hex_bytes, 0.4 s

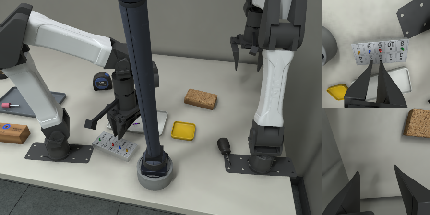R 307 525 840, -1 100 0, -100 -1 9, 75. L -132 588 572, 1 100 1, -72 0 69, 16. Camera 647, 0 64 76, 100 0 0

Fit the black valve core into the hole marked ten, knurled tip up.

8008008008008008000007948B08727EF81A7F3C8C
